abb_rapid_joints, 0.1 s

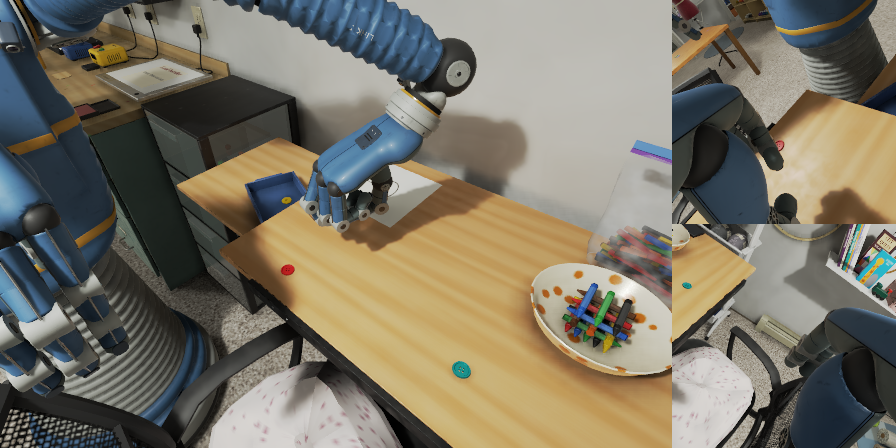R joints 140 3 52 112 88 50 -75, 597 60 1058, 0 0 -100, 100 0 0, 154, tips 26 -17 196, 37 167 199, 7 168 200, -22 168 194. L joints 108 2 -47 64 -121 100 14, 630 485 914, -4 -1 -100, 44 90 -3, 19, tips 29 -44 176, 31 -107 178, 11 -70 119, -18 -64 106. Torso joints 256. Camera 1001 85 1371, -54 53 -65, 72 69 -4
T_ROB_R: MoveAbsJ [140.1,2.9,51.6,112.0,88.4,50.4,-74.7], vmax, fine, tool0;
T_ROB_R: g_MoveTo 153.6;
T_ROB_R: Set_thumb [26.3,-17.3,196.4];
T_ROB_R: Set_index [37.1,167.0,198.5];
T_ROB_R: Set_middle [7.0,167.8,199.6];
T_ROB_R: Set_ring [-22.1,168.4,193.7];
T_ROB_L: MoveAbsJ [107.8,2.2,-47.2,64.1,-121.0,100.3,13.6], vmax, fine, tool0;
T_ROB_L: g_MoveTo 18.9;
T_ROB_L: Set_thumb [29.2,-43.7,176.4];
T_ROB_L: Set_index [30.9,-107.0,178.0];
T_ROB_L: Set_middle [10.6,-69.9,119.3];
T_ROB_L: Set_ring [-18.2,-64.4,106.4];
Set_torso [255.9];

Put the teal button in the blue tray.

T_ROB_R: MoveAbsJ [140.1,3.0,51.6,112.0,88.6,50.5,-74.9], vmax, fine, tool0;
T_ROB_L: MoveAbsJ [106.8,4.2,-46.1,59.6,-114.2,98.1,25.1], vmax, fine, tool0;
T_ROB_L: g_MoveTo 18.6;
T_ROB_L: Set_thumb [29.3,-43.8,176.4];
T_ROB_L: Set_index [30.8,-107.0,177.9];
T_ROB_L: Set_middle [11.0,-69.7,119.1];
T_ROB_L: Set_ring [-18.2,-64.4,106.5];
